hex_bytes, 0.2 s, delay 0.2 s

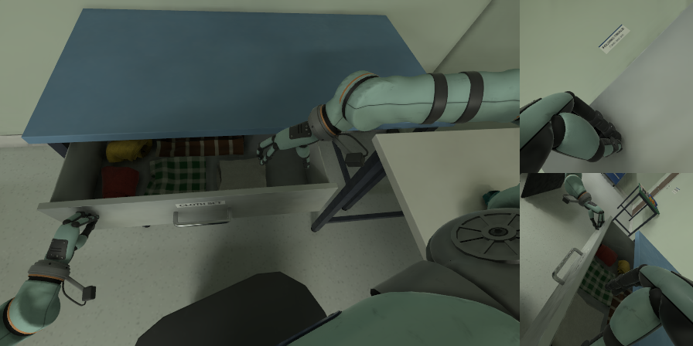R 84 425 276, 1 100 0, -100 1 10, 81, tips 13 -10 103, 18 85 105, 4 89 105. L -359 580 190, 5 67 74, -4 74 -67, 0, tips 13 -34 105, 18 -42 105, 4 -38 103. Base. Head -24 50. Camera 1297, 7 86 50, 100 -8 0

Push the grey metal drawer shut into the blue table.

8008008008008008000008008008008008008008008008007EA77D892800800800FFE800800800800800800800800800800800800800800
